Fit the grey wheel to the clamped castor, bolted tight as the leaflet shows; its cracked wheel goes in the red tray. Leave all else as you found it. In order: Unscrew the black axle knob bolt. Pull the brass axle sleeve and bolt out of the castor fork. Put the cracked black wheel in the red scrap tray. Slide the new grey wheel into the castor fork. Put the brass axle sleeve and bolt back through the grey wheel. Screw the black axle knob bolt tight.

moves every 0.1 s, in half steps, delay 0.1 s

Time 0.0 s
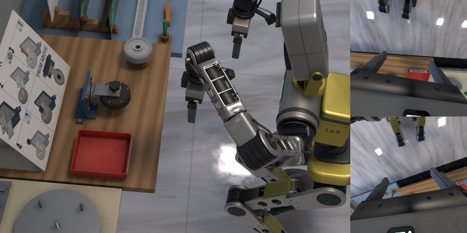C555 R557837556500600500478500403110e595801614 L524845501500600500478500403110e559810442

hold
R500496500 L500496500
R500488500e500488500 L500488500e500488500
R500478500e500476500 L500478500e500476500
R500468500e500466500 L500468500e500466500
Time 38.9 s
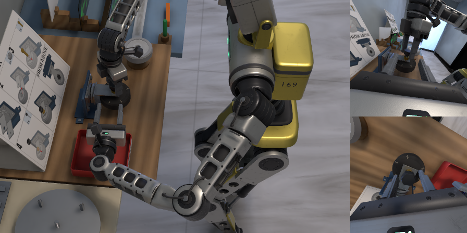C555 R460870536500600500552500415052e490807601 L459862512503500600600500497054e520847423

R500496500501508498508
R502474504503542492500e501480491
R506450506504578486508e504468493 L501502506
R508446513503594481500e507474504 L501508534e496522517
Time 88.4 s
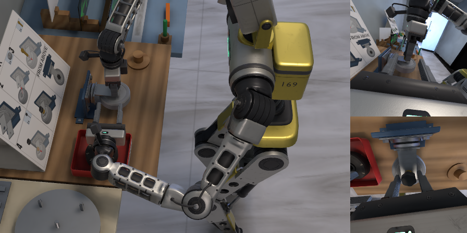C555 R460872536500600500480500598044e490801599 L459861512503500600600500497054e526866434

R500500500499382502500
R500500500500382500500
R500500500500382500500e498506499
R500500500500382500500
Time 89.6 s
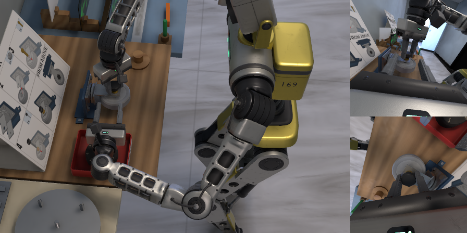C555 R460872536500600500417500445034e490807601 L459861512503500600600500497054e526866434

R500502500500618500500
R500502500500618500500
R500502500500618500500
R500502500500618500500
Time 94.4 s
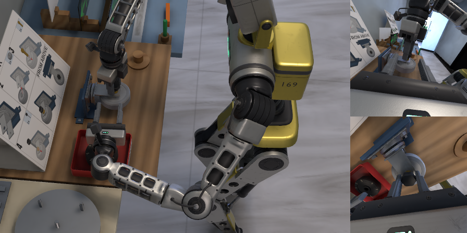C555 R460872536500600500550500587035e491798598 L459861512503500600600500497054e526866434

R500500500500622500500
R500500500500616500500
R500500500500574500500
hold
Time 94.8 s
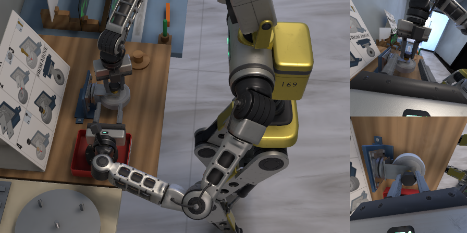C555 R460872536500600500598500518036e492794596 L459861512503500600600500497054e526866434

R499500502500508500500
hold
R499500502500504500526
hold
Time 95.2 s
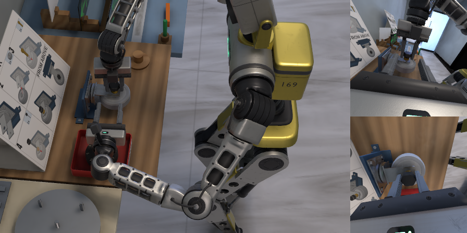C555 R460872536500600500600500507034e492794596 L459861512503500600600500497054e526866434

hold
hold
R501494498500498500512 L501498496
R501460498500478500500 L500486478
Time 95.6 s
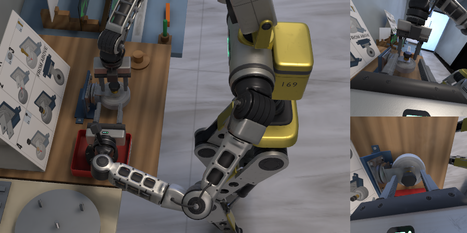C555 R460872536500600500600500505060e492794596 L459861512503500600600500497054e526866434

R502426504500458500513 L499472461
R509422518500450500500 L499466454
R522438536500448500512 L499466451
R533456555500450500500 L499466451
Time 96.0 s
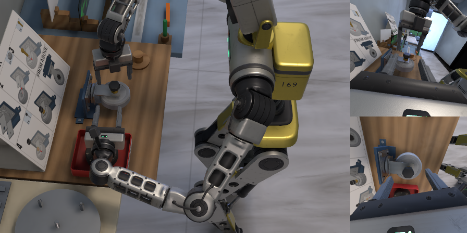C555 R461860537500600500595500531085e494789600 L459856505503500600600500497054e527863430

R542468571501450498513e531480576 L498468456
R546474576501450498500 L500480474
R544478572500452500500
R527486546500470500500 L500500500
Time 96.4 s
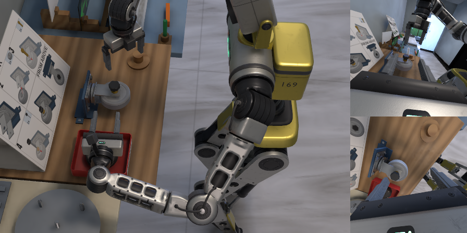C555 R470851552500600500576500565110e501785616 L459850496503500600600500497054e527860426

hold
hold
hold
hold
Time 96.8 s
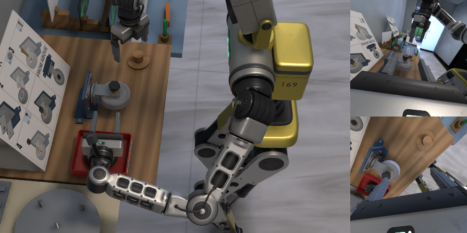C555 R473850557499600500567501574110e504785622 L459850496503500600600500497054e527860426

hold
hold
hold
hold
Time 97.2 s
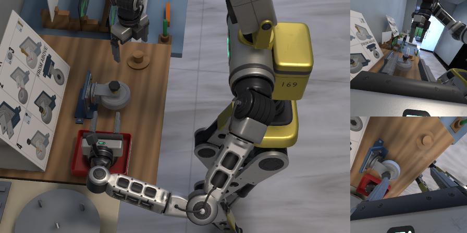C555 R473850558500600500567500574110e504785622 L459850496503500600600500497054e527860427

hold
hold
hold
hold
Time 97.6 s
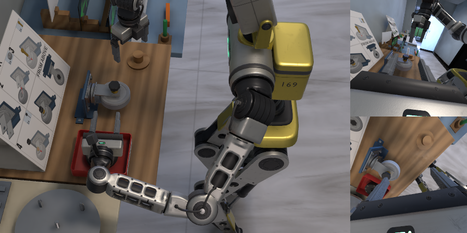C555 R473850558500600500567500574110e504785622 L459850496503500600600500497054e527860427

done
